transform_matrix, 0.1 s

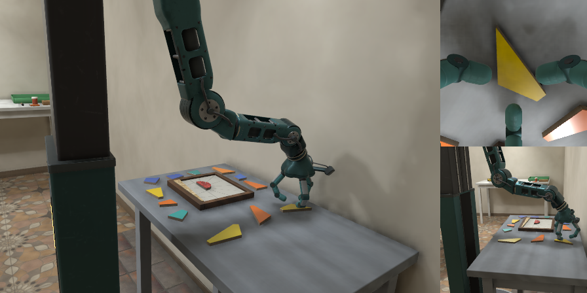R 484 -7 821, 0 0 -100, -98 -18 0, 48, tips 0 -32 136, 28 16 136, -28 16 136. Base. Camera -176 -701 1230, 47 84 -25, 88 -48 4
matrix: 0.183 -0.983 0.004 0.484 -0.983 -0.183 -0.003 -0.007 0.004 -0.004 -1.000 0.821; gripper: 0.048; thumb: 0.000 -0.032 0.136; index: 0.028 0.016 0.136; middle: -0.028 0.016 0.136
base: 0.000 0.000 0.000

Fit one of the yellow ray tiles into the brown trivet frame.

matrix: 0.183 -0.983 0.005 0.485 -0.983 -0.183 -0.003 -0.005 0.003 -0.004 -1.000 0.812; thumb: 0.000 -0.033 0.137; middle: -0.029 0.016 0.137
